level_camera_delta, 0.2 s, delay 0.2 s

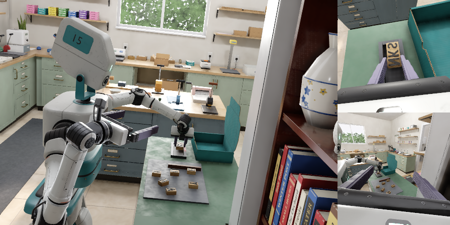R -63 374 1102, 52 7 85, 84 13 -52, 128. L 153 804 2015, 1 79 61, 100 0 -2, 44. Base. Camera 1704, 3 29 96, 99 -10 0

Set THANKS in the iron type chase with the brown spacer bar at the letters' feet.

R500500500 L502505502500500500491 B500500500
